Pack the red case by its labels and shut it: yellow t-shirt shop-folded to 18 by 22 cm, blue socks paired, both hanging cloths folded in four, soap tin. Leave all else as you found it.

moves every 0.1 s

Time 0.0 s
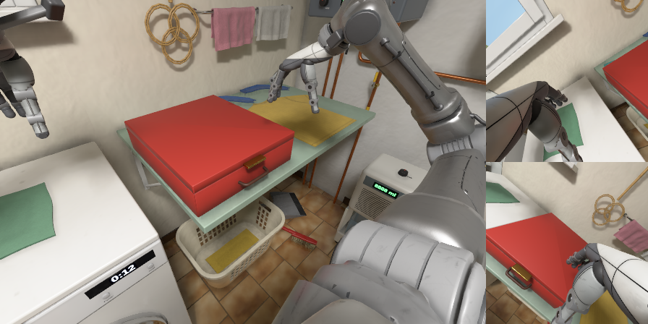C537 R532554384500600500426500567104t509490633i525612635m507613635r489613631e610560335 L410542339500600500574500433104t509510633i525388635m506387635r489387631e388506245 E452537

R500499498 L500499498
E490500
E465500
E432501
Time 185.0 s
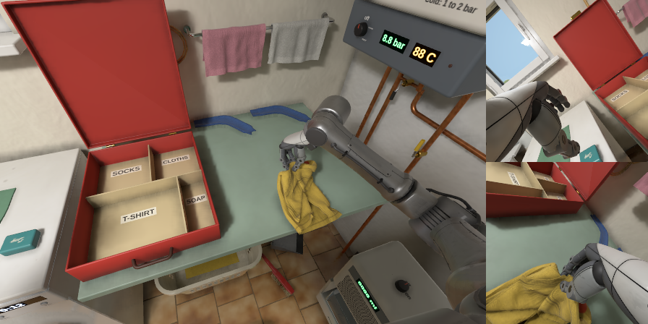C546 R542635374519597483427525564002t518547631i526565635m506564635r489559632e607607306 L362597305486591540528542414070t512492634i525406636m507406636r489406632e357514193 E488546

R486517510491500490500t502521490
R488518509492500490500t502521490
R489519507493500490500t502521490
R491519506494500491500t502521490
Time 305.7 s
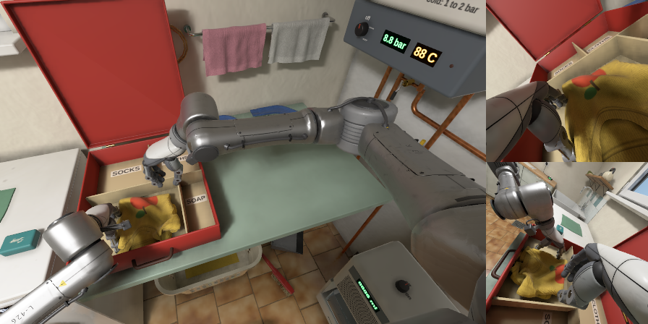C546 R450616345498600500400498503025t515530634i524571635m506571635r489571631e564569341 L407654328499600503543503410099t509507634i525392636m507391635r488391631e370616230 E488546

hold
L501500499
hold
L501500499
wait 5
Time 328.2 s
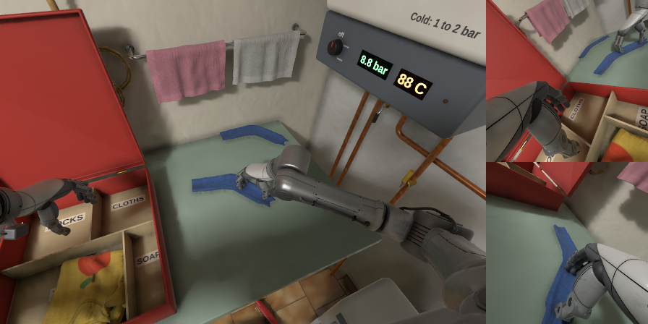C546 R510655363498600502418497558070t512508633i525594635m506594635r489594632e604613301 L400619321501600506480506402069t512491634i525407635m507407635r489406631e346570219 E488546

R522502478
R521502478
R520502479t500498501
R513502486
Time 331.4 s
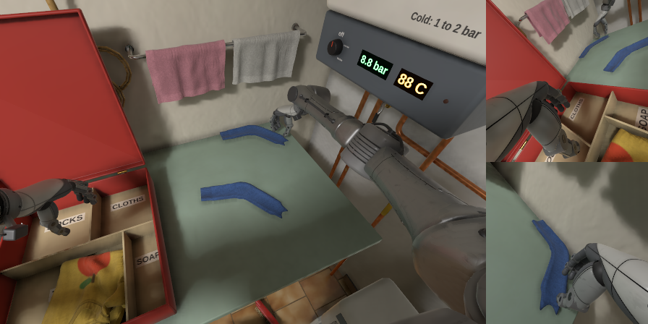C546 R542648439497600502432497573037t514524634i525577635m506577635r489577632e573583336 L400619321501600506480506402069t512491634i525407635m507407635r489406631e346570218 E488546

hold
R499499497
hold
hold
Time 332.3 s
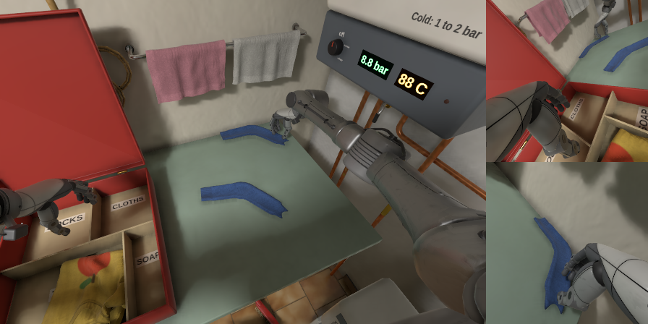C546 R541652437499600502433497574030t515529634i525574635m506575635r489575632e575586334 L400619321501600506480506402069t512491634i525407635m507407635r489406631e346570218 E488546

R501507496t500505499i500497500m500498500
R500506497t499496501i500501501m500500501
R500505498
R500504498
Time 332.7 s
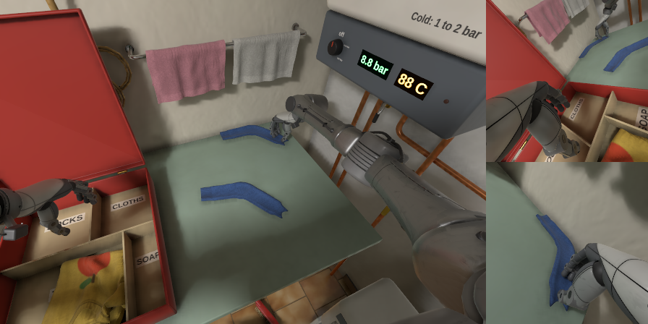C546 R542655437499600502433497574028t515530634i525573636m506574635r489574632e574587334 L400619321501600506480506402069t512491634i525407635m507407635r489406631e346570218 E488546

R500502498
hold
Rt500498500
hold
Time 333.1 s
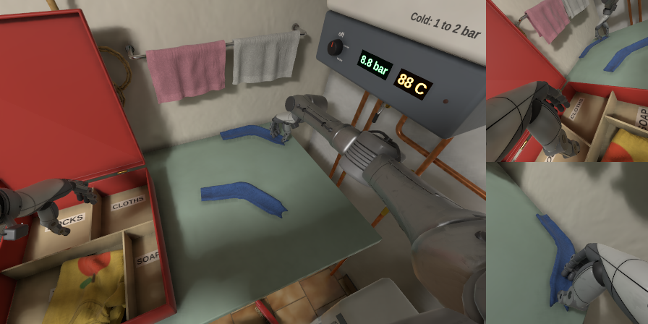C546 R541655437499600503433497574029t515529634i524573636m506574635r489574632e573587334 L400619321501600506480506402069t512491634i525407635m507407635r489406631e346570219 E488546

Rt500500501i501498500m500498500r500498500
R501501497t500504499i500497499r500495500
Rt501512497i500493498m500497499r500494500
Rt502520494i499489497m500494498r500494500
Rt501517495
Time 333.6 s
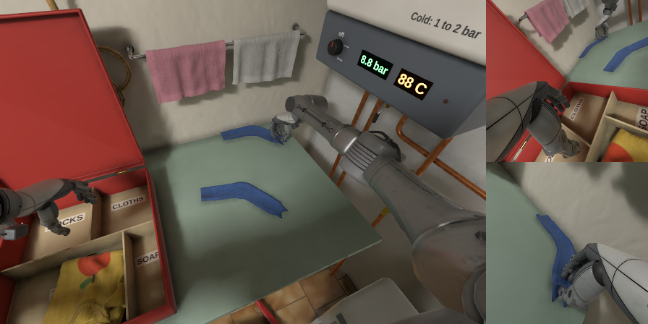C546 R541656437499600503433497574014t517539631i525567634m506570634r489568632e573587334 L400619321501600506480506402069t512491634i525407635m507407635r489406631e346570218 E488546

Rt500511497i499493498m500496499
Rt499506499i499495499m500497500r500498500
Rt499505499m500497500r500497500
Rt499505499i499494499m500497500
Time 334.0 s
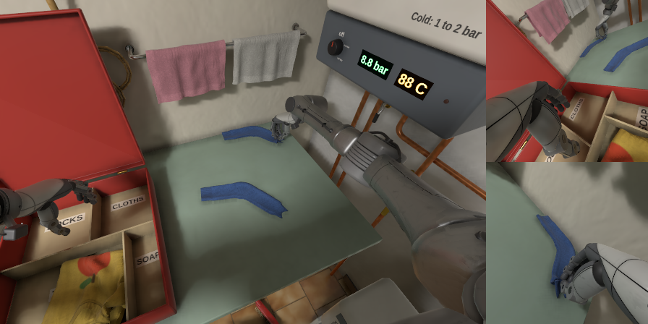C546 R541656437498600503433497574000t518548630i524562633m506565634r489565632e573587334 L400619321501600506480506402069t512491634i525407635m507407635r489406631e346570218 E488546

Rt499506498i500493498m500496499r500497500
Rt499507497i500492498r500497500
Rt500508497m500497499r500497500
Rt500508497i499492498
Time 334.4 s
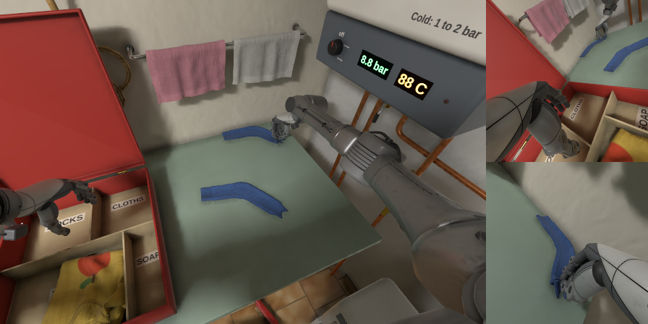C546 R541656437498600503433497574000t519548630i525561634m506562633r489562632e573587334 L400619321501600506480506402069t512491634i525407635m507407635r489406631e346570218 E488546

Rt500508497m500498500r500498500
Rt500508497i498492497m500497500
Rt499507498i499493498r500498500
Rt500507497m500497499
Rt500508497i499492497m500497499r500498500
Rt500509497i498491497m500496499
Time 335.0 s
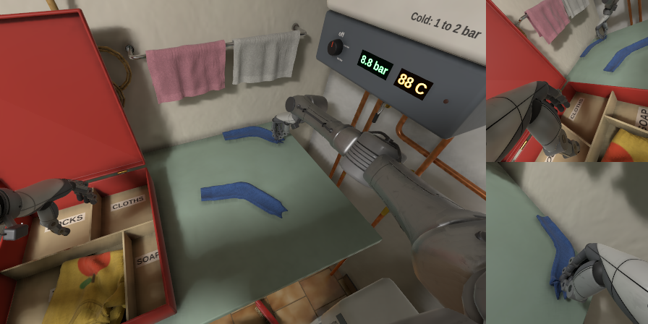C546 R541656437498600503433497574000t519550630i525559634m506561634r489558632e573587334 L400619321501600506480506402069t512491634i525407635m507407635r489406631e346570218 E488546

Rt500509497
Rt500509497
Rt500510496i499490496m500496498r500498500
Rt500510496m500495498
R500495496502500502500t500510496
R499490494504500504500t500510496
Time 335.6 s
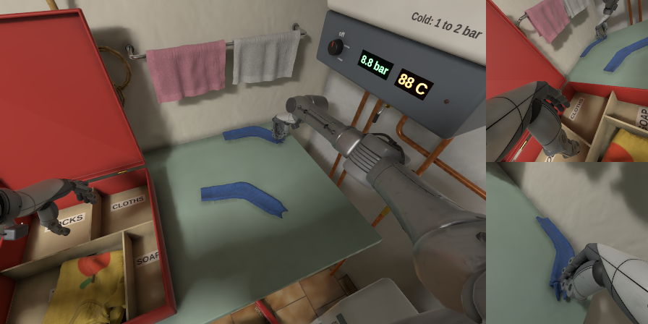C546 R541654436497600504433495574000t519550631i525558635m506560635r489556632e575588333 L400619321501600506480506402069t512491634i525407635m507407635r489406631e347570218 E488546

R499487492505500505500t500510496
R498485492505500505500t500511495
R498485493505500505500t500511495
R498487494505500504500t500511495
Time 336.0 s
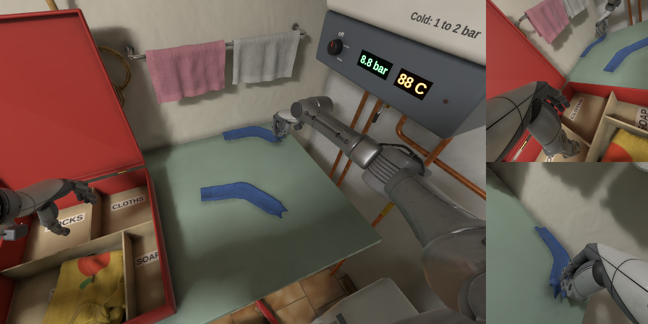C546 R540649434490599512433485573000t519550631i525559635m506560635r489556632e585592328 L400619321501600506480506402069t512491634i525407635m507407635r489406631e346570218 E488546

R499492495503500503500t500510496e509500497
Rt500510496
Rt500510496
Rt500511495
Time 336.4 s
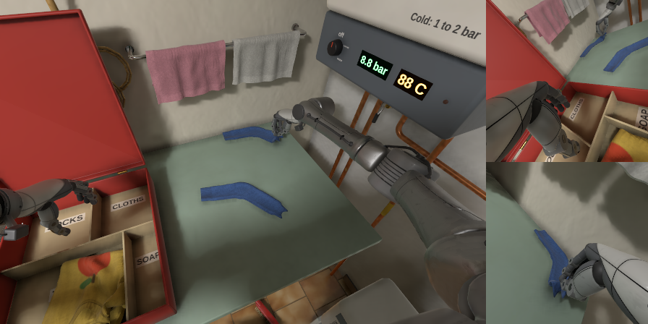C546 R539648434489598514434482573000t519550631i525559635m506561635r489556632e589592326 L400619321501600506480506402069t512491634i525407635m507407635r489406631e346570218 E488546

Rt500511495
R499497497t500511495
R492490488501499501500t500511496
R484482479503498503500t500511496
R481476475504498504500t500511495
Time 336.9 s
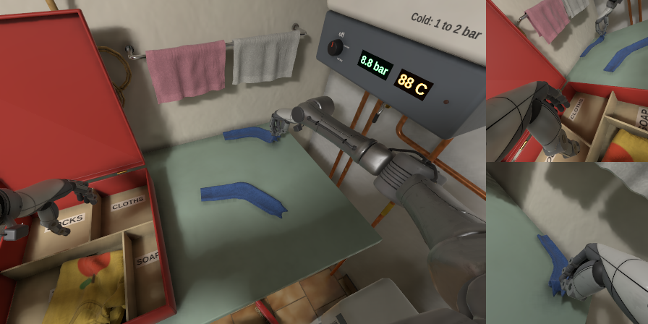C546 R536644429487598515433480572000t519550631i525559635m506561635r489556632e593594323 L400619321501600506480506402069t512491634i525407635m507407635r489406631e346570218 E488546

R480475475503498504500t500511495i497489496m500494498r500499500
R479474478504498503500t500511495
R477473482505497502500t500511495
R477471484505497501500t500511495
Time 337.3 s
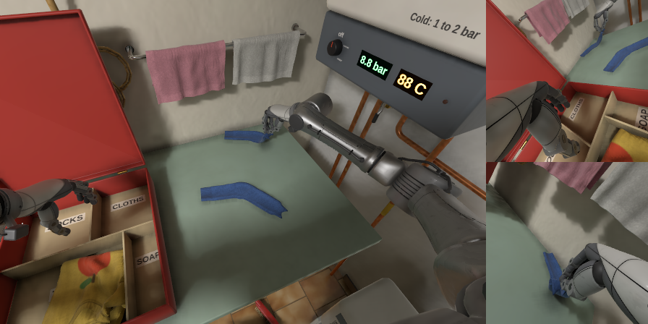C546 R526633421482596521432472568000t519550631i524559635m507560635r489555632e598597319 L400619321501600506480506402069t512491634i525407635m507407635r489406631e346570218 E488546

R479470485506497500500t500512495
R480469486506497500500t500512495
R480468487506497500500t500512495
R481468487506497500500t500512495r500499500
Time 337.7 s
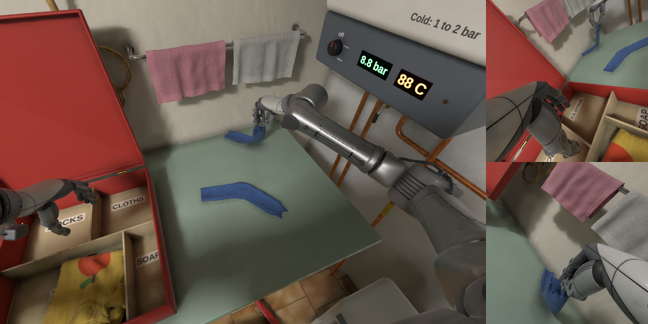C546 R517619416482594529429467562000t519550631i524559635m507560635r489555632e599597319 L400619321501600506480506402069t512491634i525407635m507407635r489406631e346570218 E488546

R481468487507497500500t500512495
R480468488507497500500t500512495
R479469487506496500500t500512494m499494497
R479470486506496500500t501512494
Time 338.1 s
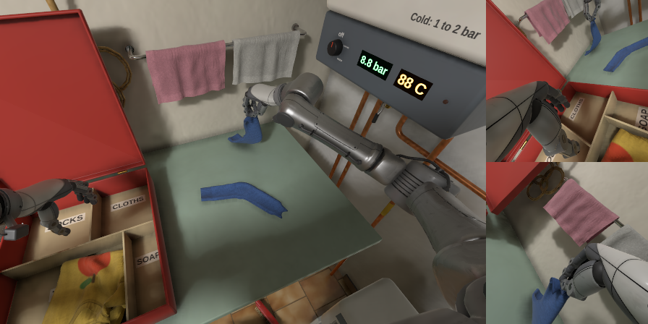C546 R508606411481591537426462555000t519550631i524559635m507560635r489554632e597596321 L400619321501600506480506402069t512491634i525407635m507407635r489406631e346570218 E488546

R479471485506497499500t501512494
R478472484507497499500t500512495
R477473482507496500500t500512495
R476475480507496500500t500512495
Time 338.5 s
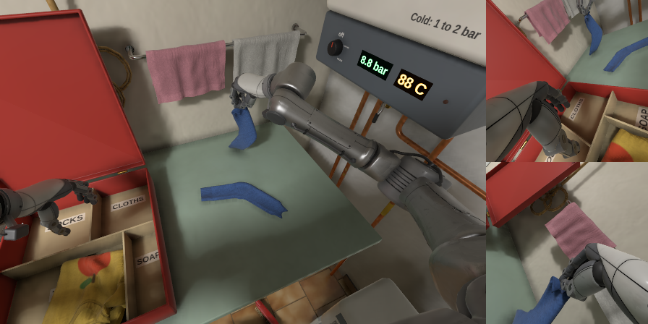C546 R498594405480587545423457547000t519550631i524559635m506559635r489554632e594595323 L400619321501600506480506402069t512491634i525407635m507407635r489406631e346570218 E488546

R477477478506496499500t500512495
R477478477506496499500t500512495
R478480475506496499500t500512495
R478485472506496499500t500512495
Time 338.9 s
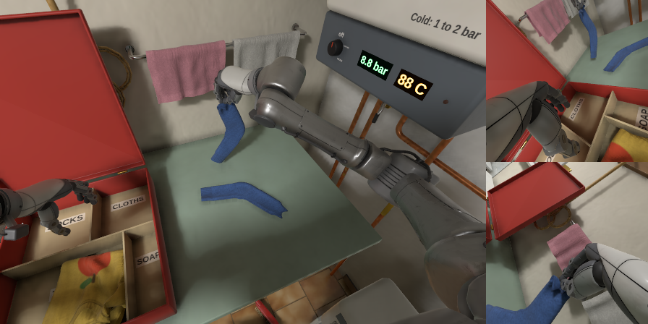C546 R487585396479583552420455539000t519550631i524559635m506559635r489554632e589594326 L400619321501600506480506402069t512491634i525407635m507407635r489406631e346570218 E488546

R478489470506496499500t500512495
R478494468506497499500t500512495
R480497466505497499500t500512495
R483499466503497499500t500512495
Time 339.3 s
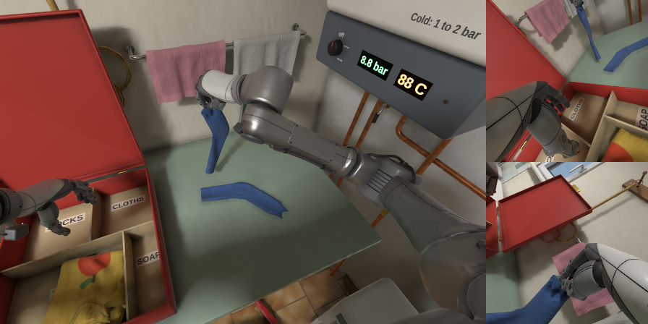C546 R477582382477578558417453531000t519550631i524559635m506559635r489554632e583598326 L400619321501600506480506402069t512491634i525407635m507407635r489406631e347570219 E488546

R487499468503498499500t500512495
R490500472502498499500t500512495
R494500479502498500500t500512495
R497500488501499500500t500512495
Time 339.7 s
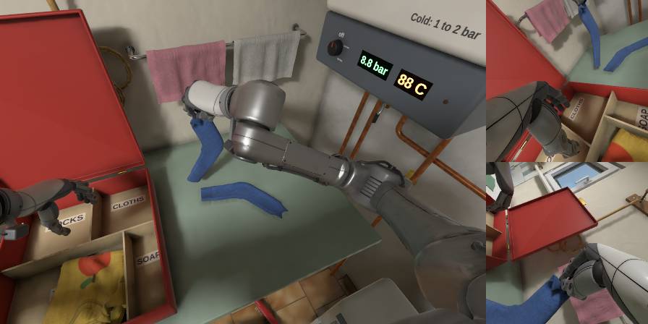C546 R472582371477576560416453527000t519550631i524559635m506560635r489554632e579601325 L400619321501600506480506402069t512491634i525407635m507407635r489406631e347570219 E488546

Rt500512494i498488495
Rt500512494
Rt500512494
Rt500512495
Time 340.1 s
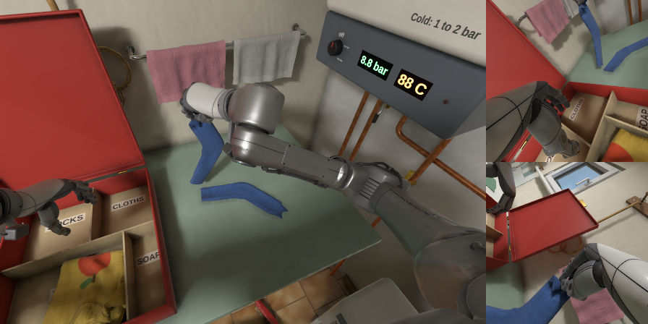C546 R472582370477576560416453527000t519550631i524559635m506559635r489554632e578601325 L400619321501600506480506402069t512491634i525407635m507407635r489406631e347570219 E488546

Rt500512495
R502499500t500512495
R503499500t500512495
Rt500512495
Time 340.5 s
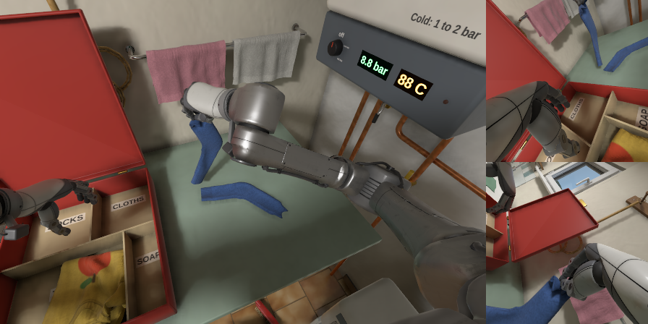C546 R472582371477576560416453527000t519550631i524559635m506559635r489554632e579601325 L400619321501600506480506402069t512491634i525407635m507407635r489406631e347570219 E488546

Rt500512495
Rt500512495
Rt500512495
Rt500512495
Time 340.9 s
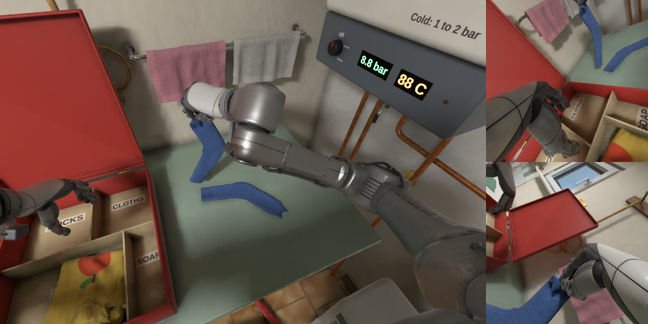C546 R472582371477576560416453527000t519550631i524559635m506559635r489554632e579601325 L400619321501600506480506402069t512491634i525407635m507407635r489406631e347570219 E488546

Rt500512495
Rt500512494
Rt500512494
Rt500512494
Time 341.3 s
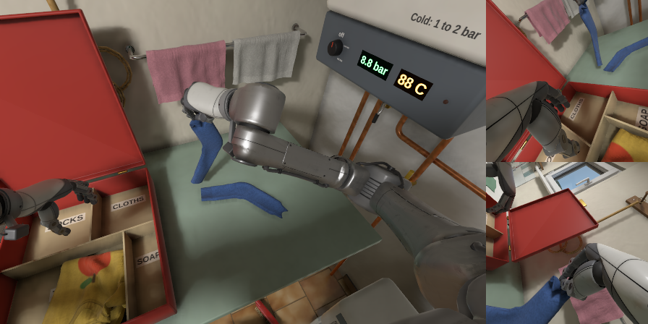C546 R472582371477576560416453527000t519550631i524559635m506559635r489554632e579601325 L400619321501600506480506402069t512491634i525407635m507407635r489406631e347570219 E488546

Rt500512495
Rt500512495
Rt500512495
Rt500512495
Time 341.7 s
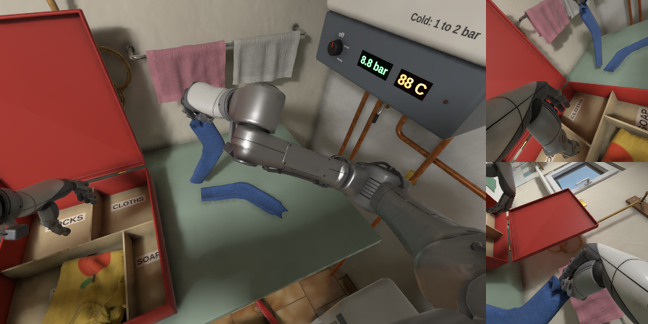C546 R472582371477576560416453527000t519550631i524559635m506559635r489554632e579601325 L400619321501600506480506402069t512491634i525407635m507407635r489406631e347570219 E488546

Rt500512495
Rt500512495
Rt500512495
Rt500512495
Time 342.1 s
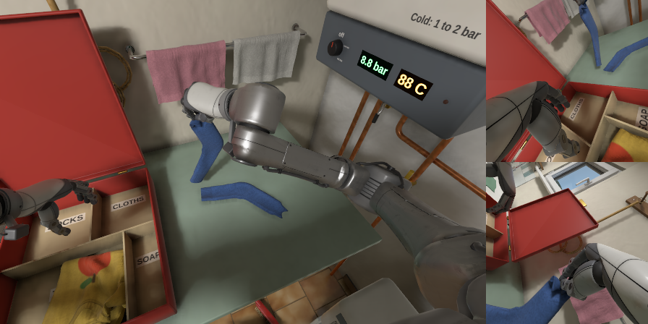C546 R472582371477576560416453527000t519550631i524559635m506559635r489554632e579601325 L400619321501600506480506402069t512491634i525407635m507407635r489406631e347570219 E488546

Rt500512495
Rt500512495
Rt500512494
Rt500512494
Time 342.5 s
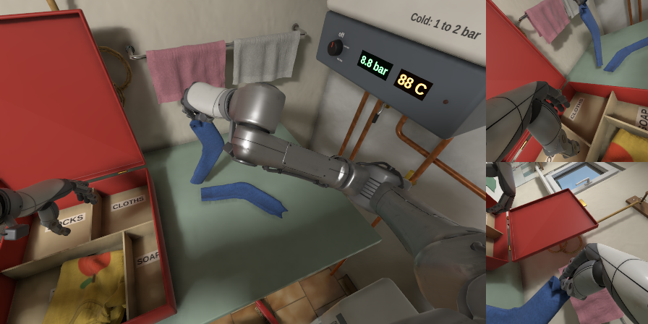C546 R472582371477576560416453527000t519550632i524559635m506559635r489554632e579601325 L400619321501600506480506402069t512491634i525407635m507407635r489406631e347570219 E488546

Rt500512494
Rt500512495
Rt500512495
Rt500512495
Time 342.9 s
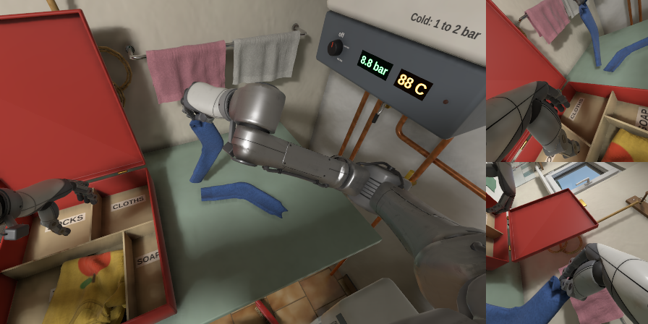C546 R472582371477576560416453527000t519550631i524559635m506559635r489554632e579601325 L400619321501600506480506402069t512491634i525407635m507407635r489406631e347570219 E488546

Rt500512495
Rt500512495
Rt500512495
Rt500512495
